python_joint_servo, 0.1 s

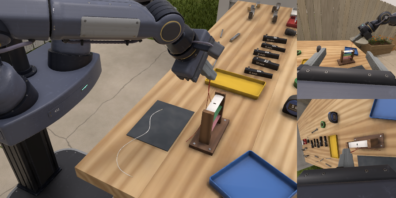R joints 6 51 45 80 136 -38 57, 604 55 1020, 36 55 -75, -10 -78 -62, 0. L joints 45 -2 -5 146 95 70 22, 370 250 1081, 88 -46 -7, -46 -89 6, 110. Torso joints 512. Camera 735 -551 1392, -37 72 -60, 90 44 -2
right.servo_j([0.107, 0.897, 0.780, 1.402, 2.375, -0.662, 0.999])
right.gripper.move(0.000)
left.servo_j([0.780, -0.031, -0.085, 2.552, 1.656, 1.228, 0.382])
left.gripper.move(0.110)
torso.move(0.512)

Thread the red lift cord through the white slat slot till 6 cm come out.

pass
